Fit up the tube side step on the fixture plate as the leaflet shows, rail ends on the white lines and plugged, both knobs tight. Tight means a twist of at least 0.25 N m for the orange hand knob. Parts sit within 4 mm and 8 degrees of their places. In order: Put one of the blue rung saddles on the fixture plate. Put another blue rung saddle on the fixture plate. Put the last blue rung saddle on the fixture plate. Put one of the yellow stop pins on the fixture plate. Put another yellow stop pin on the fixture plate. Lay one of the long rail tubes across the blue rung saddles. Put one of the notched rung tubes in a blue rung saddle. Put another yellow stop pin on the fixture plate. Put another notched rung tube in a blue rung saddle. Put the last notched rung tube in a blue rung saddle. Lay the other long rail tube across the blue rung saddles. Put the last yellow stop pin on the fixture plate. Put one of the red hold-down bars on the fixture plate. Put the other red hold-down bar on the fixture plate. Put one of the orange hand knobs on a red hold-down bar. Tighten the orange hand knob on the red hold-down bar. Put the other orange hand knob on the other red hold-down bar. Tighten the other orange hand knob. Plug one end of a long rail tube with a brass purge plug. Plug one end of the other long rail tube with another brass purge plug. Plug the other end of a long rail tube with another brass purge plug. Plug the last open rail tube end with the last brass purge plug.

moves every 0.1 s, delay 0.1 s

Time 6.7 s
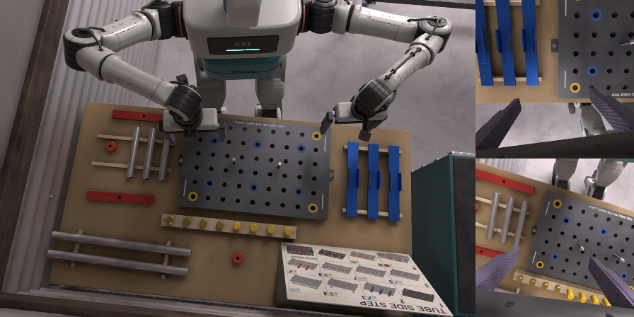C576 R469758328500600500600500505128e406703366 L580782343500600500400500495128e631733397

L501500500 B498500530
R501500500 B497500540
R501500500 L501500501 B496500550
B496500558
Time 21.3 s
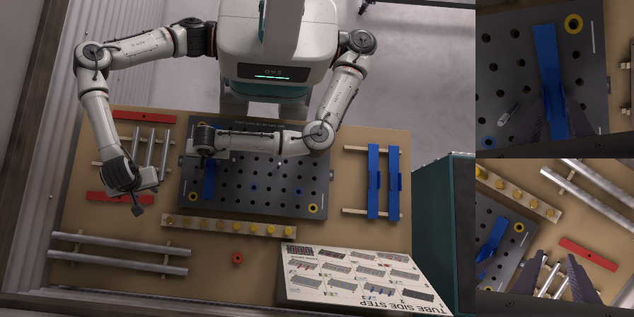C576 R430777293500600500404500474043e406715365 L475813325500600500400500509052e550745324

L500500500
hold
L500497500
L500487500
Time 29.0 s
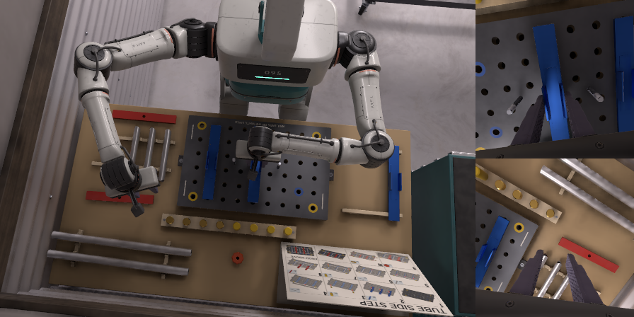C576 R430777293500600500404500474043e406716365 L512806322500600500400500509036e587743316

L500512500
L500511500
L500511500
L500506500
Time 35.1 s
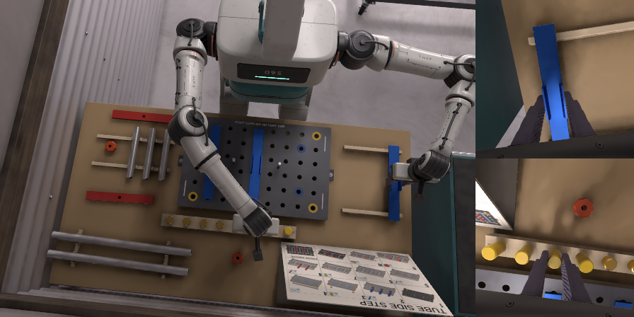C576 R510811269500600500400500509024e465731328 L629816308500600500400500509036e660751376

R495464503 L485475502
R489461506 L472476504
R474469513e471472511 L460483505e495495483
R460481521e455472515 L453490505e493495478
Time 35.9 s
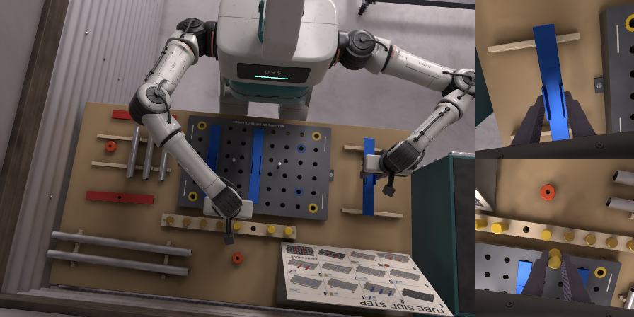C576 R488795280500600499400500509024e441715338 L601805311501600500400501509036e655749362

R451511526 L449500507
R452510525 L449499506
R461508520e464510521 L449499506
R472506515e473513515 L449499507
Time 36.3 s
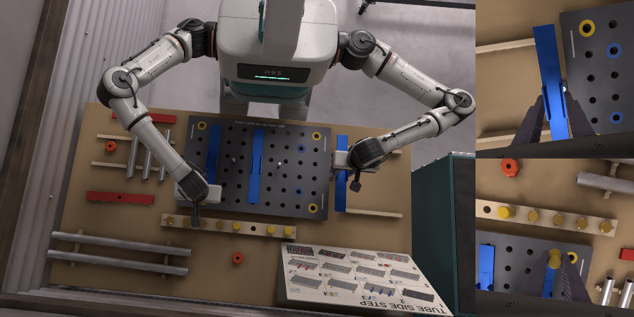C576 R465800292500600499400500509024e418716351 L576805314501600500400500509036e642748342

R485504508 L450500506
L452500506
R500499500 L461499505
L472499504e477496485
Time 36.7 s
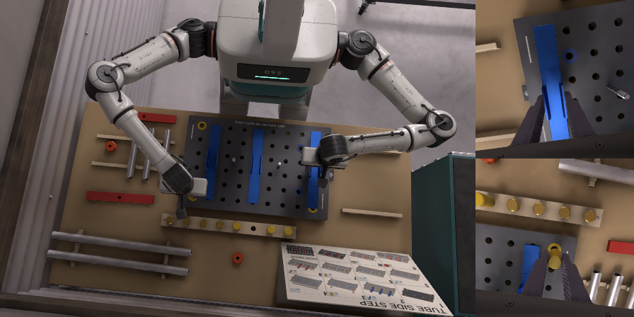C576 R459802295500600500400500509024e414718353 L555805317501600501400501509036e626748329

L485499502e489497493
Le496498498
hold
hold
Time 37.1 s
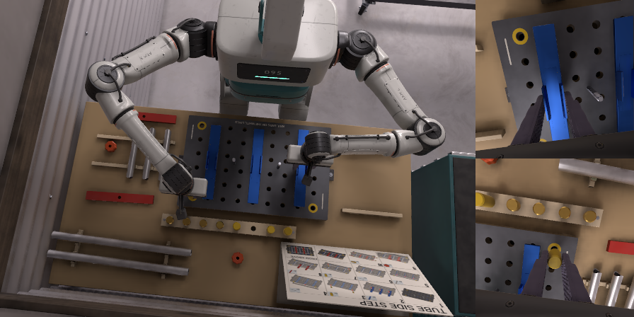C576 R460802295500600500400500509024e414718353 L549805318500600500400500509036e623747327

L501506500
L501512500
L501513500
L500512500
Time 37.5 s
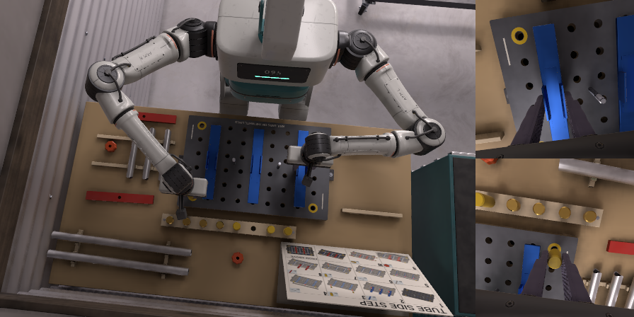C576 R460802295500600500400500509024e414718353 L550808318500600500400500509036e624749327

L500511501
L500510500
L500506500
hold
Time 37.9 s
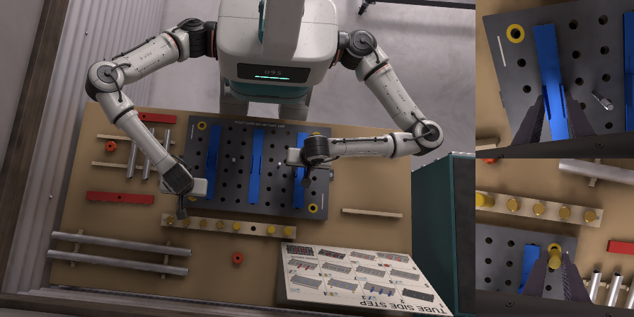C576 R460802295500600500400500509024e414718353 L549813318500600500400500509036e624751327

hold
R500506500
R500512500
R500514500
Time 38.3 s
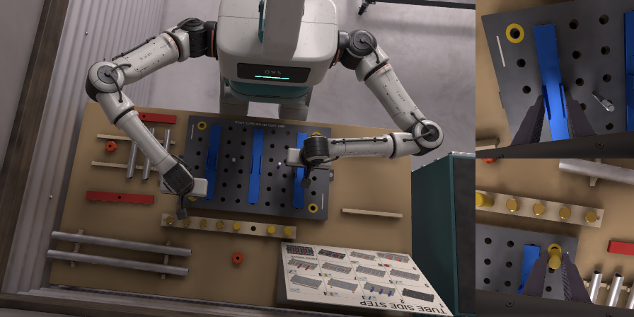C576 R459804295500600500400500509024e414719352 L549813318500600500400500509036e624751327

R500512500
R500511500
R500510500
R500506500
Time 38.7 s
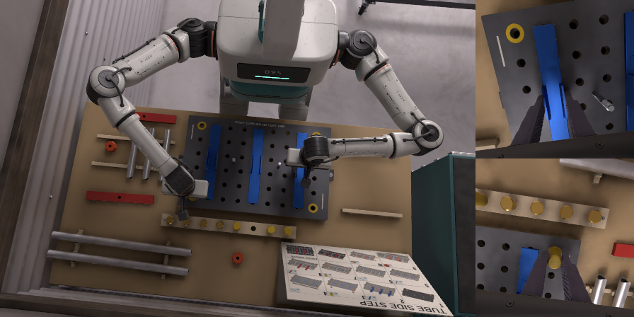C576 R460809295500600500400500509024e414721351 L549813318500600500400500509036e624751327

hold
hold
R500503500500500500519 L500502500499500500520
hold
L500502500500500500500
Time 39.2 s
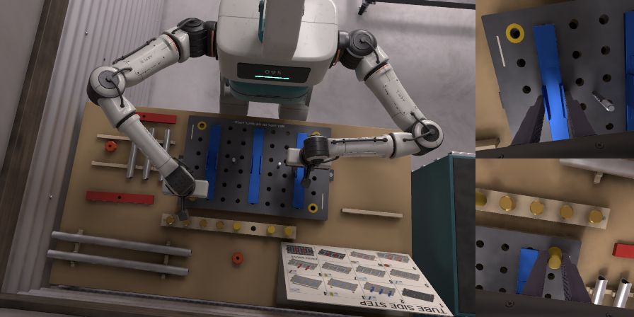C576 R460809295500600500400500509025e414722351 L549813318500600500400500509036e624751327

hold
R500500500
hold
R500493500 L500494500
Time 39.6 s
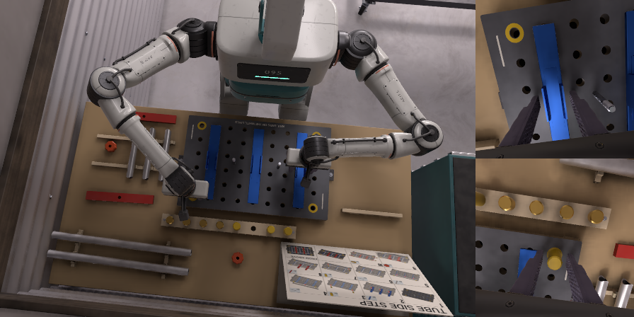C576 R460810295500600500400500509043e414722351 L550813318500600500400500509056e624751327

R500482500 L500484500
R494476496500496501500 L498479495
R482477491500488502500 L493481486
R468485483500476505500 L486485474500500500497
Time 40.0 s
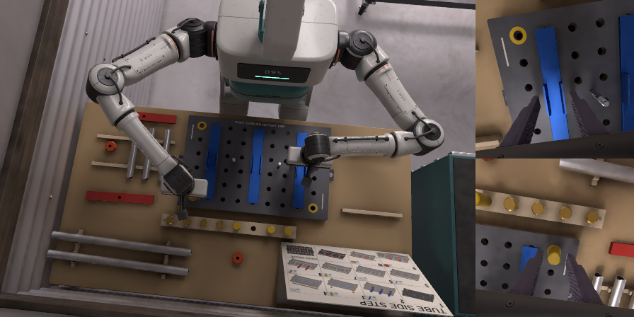C576 R458803294499600500400499504043e413720353 L549807316500600500400500509056e622748326

R454494474499465507500e498504500 L480488463
R446501469498458508497e495508501 L476490456500500500490e469491487
R444506467496455509500e490512504 L476493453
R444509466494455508500e487514506 L476494453499500500497
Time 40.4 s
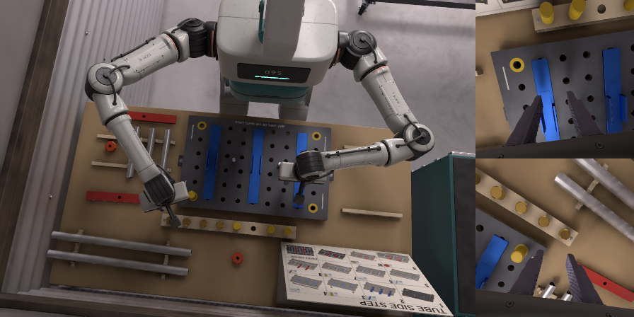C576 R438800283490599495412489453043e411723354 L540802300500600501400500509046e609745320

R446509465493455507500 L476494453
R447508466492455506500 L475494453
R450508467491456504500 L475495453
R457507472492465503500 L478495458
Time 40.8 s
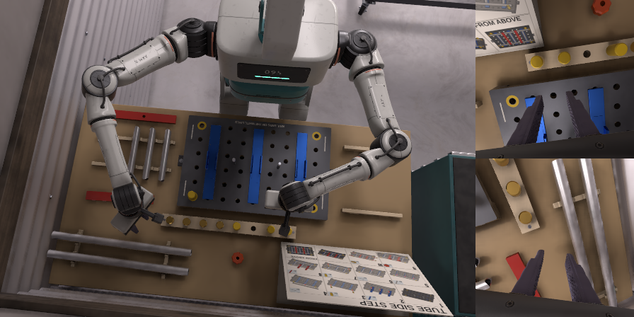C576 R414804268491597478461476411040e405731357 L530799280500600501400500509043e591743317

R467505479495479502500 L484496467
R481502487497490501500 L490498479
R493501494 L496499490
L499500497
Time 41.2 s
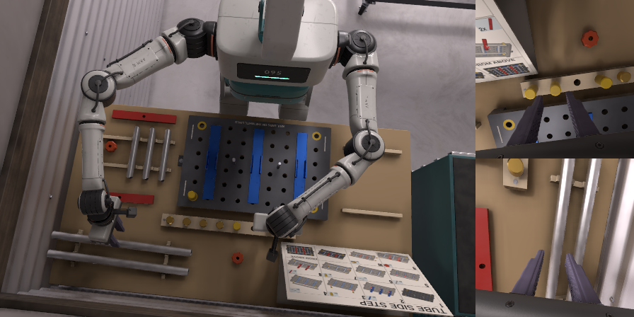C576 R402806260497595469488469406040e404736356 L523798268500600501400500509043e579742317

hold
hold
hold
R500509497 L500510501
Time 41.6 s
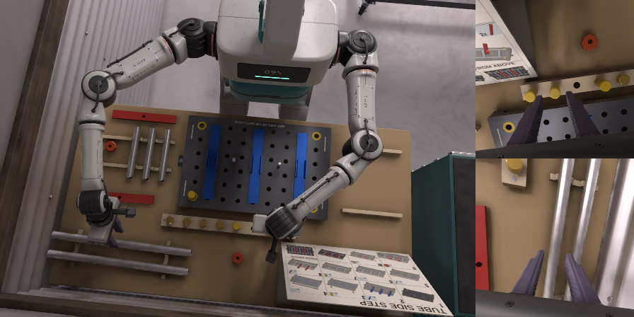C576 R402806260496595469488469406040e404735356 L523798268500600500400500509043e579742317

R500518494 L500519501
R500524492 L500525501
R499523492 L500524500
R499518494 L500520500e503507500
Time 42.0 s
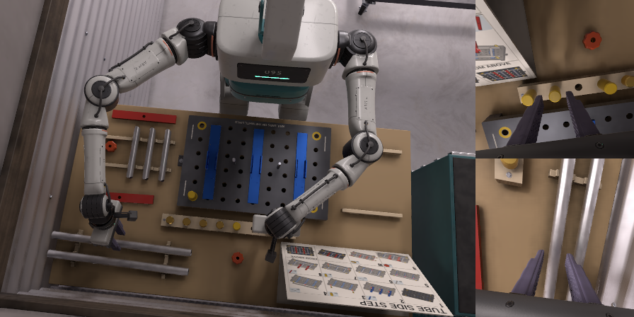C576 R402813258496595469488469406040e406739353 L523805268500600500400500509043e580746316

R500513495500500500460 L500514500500500500460
R500507497 L500508500500500500460
R500504499 L500505500500500500460
R500501499 L500501500500500500465
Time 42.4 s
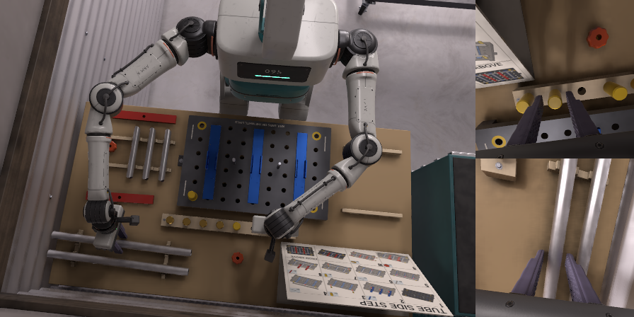C576 R402819256496595470488469406037e408741350 L523811268500600500400500510026e581748316

hold
hold
R500500500500500500500
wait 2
L500490500
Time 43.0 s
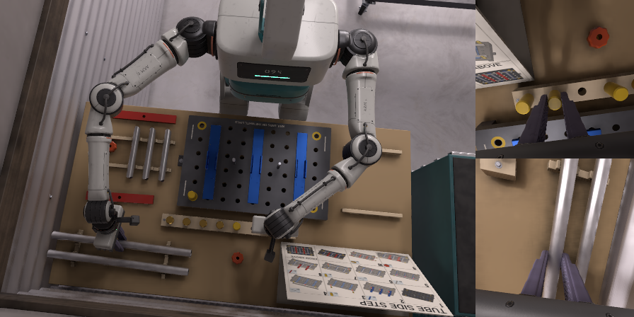C576 R402819256496595469488469406025e408741350 L523811268500600500400500510024e581748316

L501479501
L504470502
L510467505
L524473512
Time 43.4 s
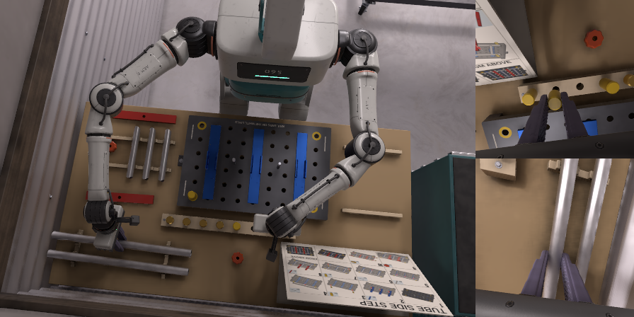C576 R402819256496595469488469406025e408741350 L526800269500600500400500509024e583743316

L537482518
L545493522e553497507
L547500523
L546505523
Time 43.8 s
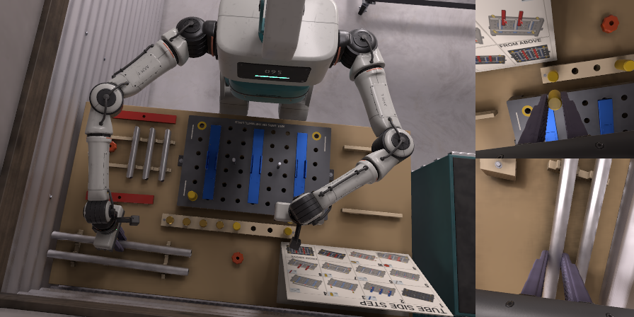C576 R402819256496595469488469406025e408741350 L543796278500600499400500509024e605742319

L544509523
L534512518
L523513512
L511509506
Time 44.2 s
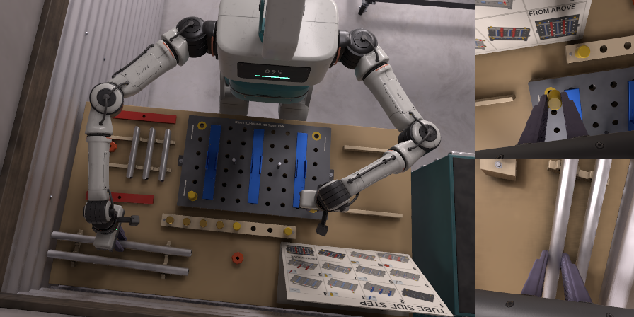C576 R402819256496595469488469406025e408741350 L558801285500600500400500509024e621746325

hold
hold
hold
L500506500
L500512499
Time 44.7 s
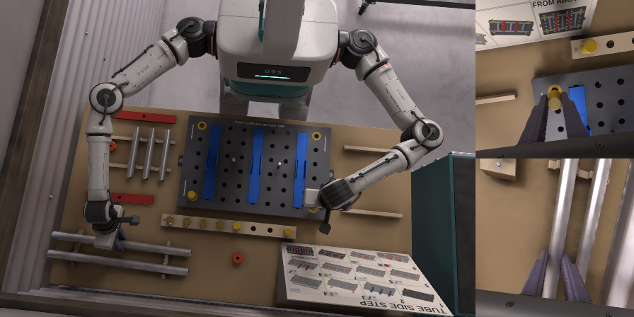C576 R402819256496595469488469406025e408741350 L559802286500600500400500510024e621747326

L500514500
L500512500
L500512500
L500510500
